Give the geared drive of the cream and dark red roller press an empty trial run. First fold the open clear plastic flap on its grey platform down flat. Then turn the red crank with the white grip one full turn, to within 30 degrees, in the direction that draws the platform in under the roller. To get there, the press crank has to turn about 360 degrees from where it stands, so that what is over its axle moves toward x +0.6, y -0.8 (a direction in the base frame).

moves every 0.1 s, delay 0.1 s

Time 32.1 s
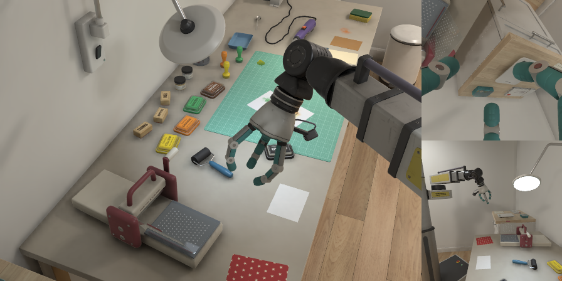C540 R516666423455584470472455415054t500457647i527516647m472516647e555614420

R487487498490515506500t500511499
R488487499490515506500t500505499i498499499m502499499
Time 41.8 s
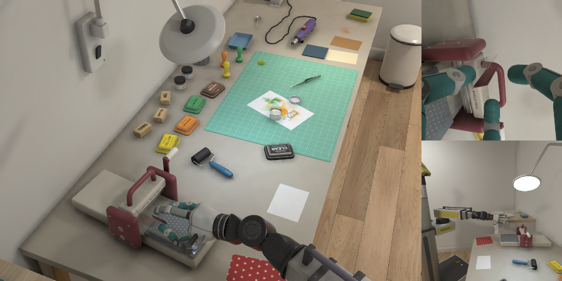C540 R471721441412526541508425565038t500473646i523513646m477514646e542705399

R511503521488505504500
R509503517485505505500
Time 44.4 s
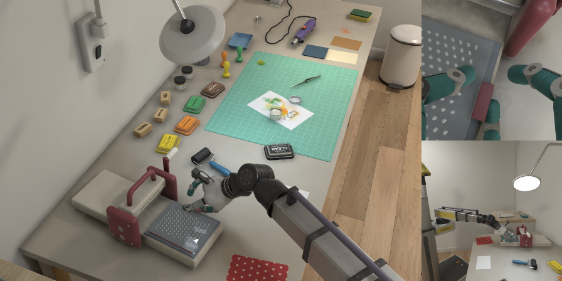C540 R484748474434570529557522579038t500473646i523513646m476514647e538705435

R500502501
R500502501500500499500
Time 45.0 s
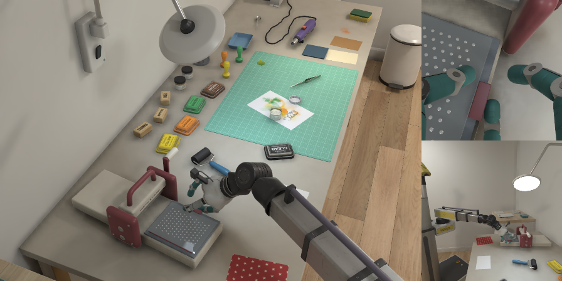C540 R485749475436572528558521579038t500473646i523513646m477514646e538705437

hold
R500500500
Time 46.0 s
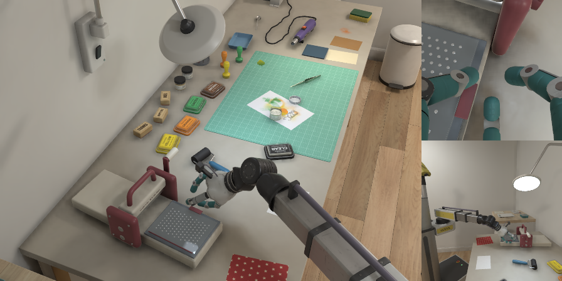C540 R486747479432568528559527576030t500477646i520512646m480512646e540705440

R505485522493506513500t500499500i500499500m501500500
R503485522491506513500t500504499i494496498m506496498
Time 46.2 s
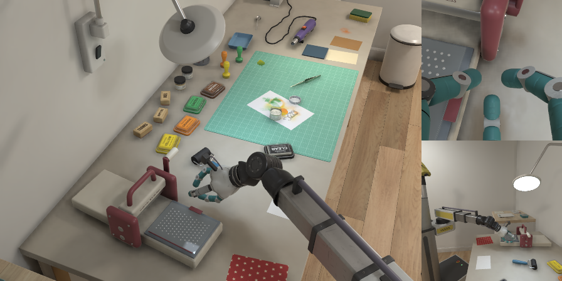C540 R488743485427562527559538571017t500482644i514508643m486508644e545705446

R502486520490507513500t500496502i505503503m495503503
R500487519489507512500t500501500i498499500m502499500
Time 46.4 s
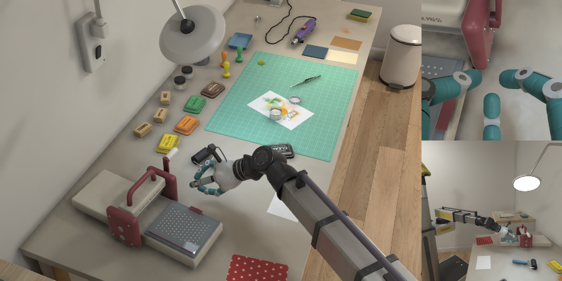C540 R488741488423558526558546567019t500481645i514508644m486508644e546705448

R498487517489507511500t500497502i504503502m496503502
R496487516489507511500
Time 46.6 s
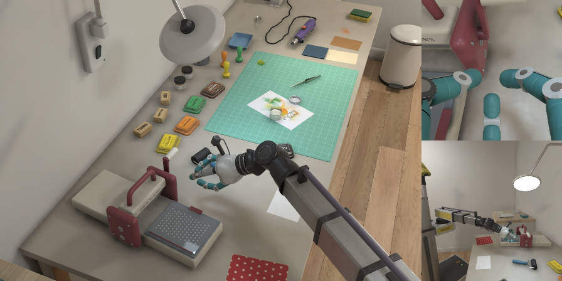C540 R488738492420554526557557559021t500480645i515509645m485509645e548705452

R495487515488507511500
R495488516488507511500
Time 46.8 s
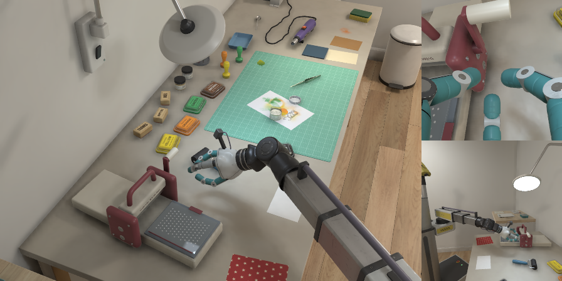C540 R487735495417549526555566551025t500478647i517510646m483510646e549705456

R496488516489507510500
R498488515491506509500m499500500
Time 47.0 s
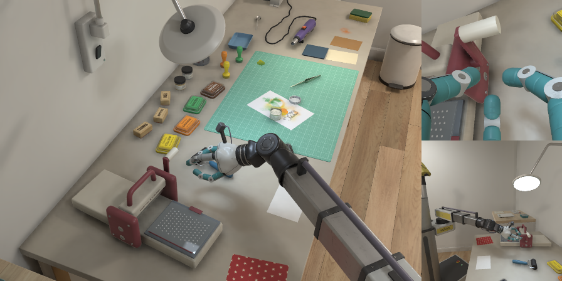C540 R485732499414544526551576540026t500478647i518511646m482511646e549705461

R499489513492505508500
R500492511494504506500
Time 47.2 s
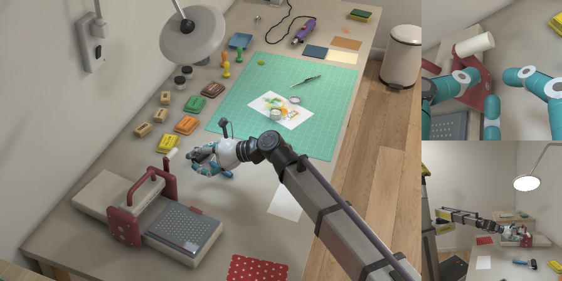C540 R485730502413541527549580535027t500478647i518511646m482511646e549705462

R501494508497503504500
R501496504499502502500
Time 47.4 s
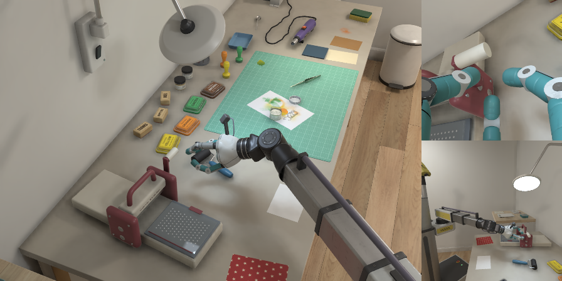C540 R485728504412538528546583530027t500478647i518511646m481511646e550705464

hold
hold
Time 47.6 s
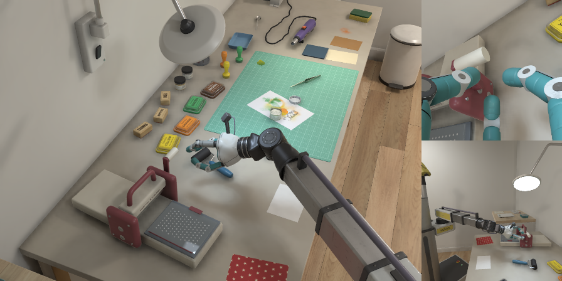C540 R485728505412538529545584530027t500478647i518511646m481511646e550705464

hold
R495501501499500499500
R490503502
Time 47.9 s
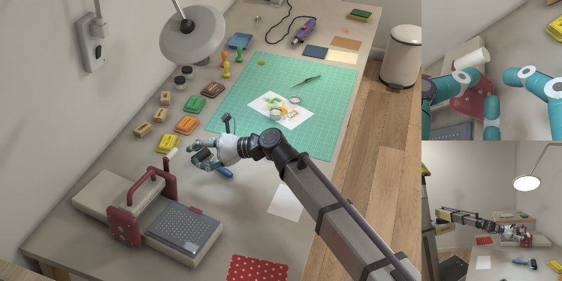C540 R485728504412538529546584530027t500478647i518511646m481511646e550705464

R486504504499500498500
R485504504499500498500
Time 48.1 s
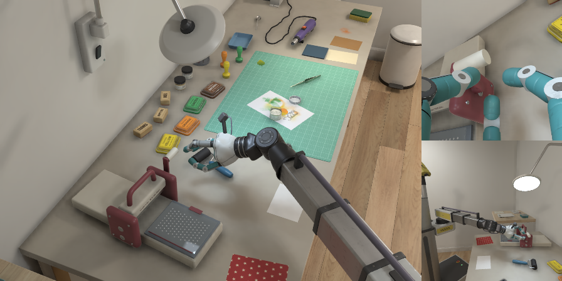C540 R483729505412539528546584529027t500478647i518511646m481511646e548705465

R484505504499499498500
R484505504499499497500
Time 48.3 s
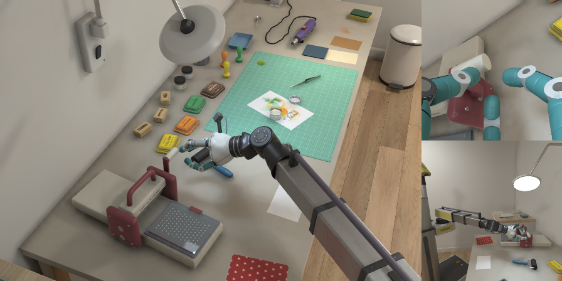C540 R479730506413540528548583528027t500478647i518511646m481511646e545705466

R484504506499500498500
R484503507499500499500
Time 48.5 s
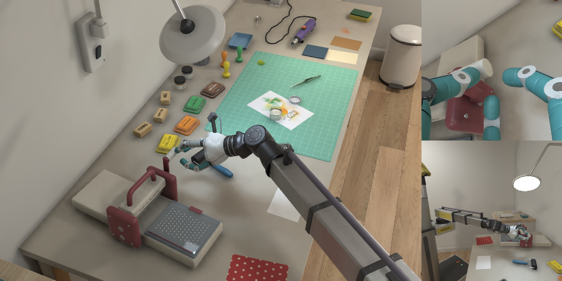C540 R476731507413542527549582528027t500478647i518511646m481511646e541705468

R483504509499500498500
R481506511498500497500t500502499
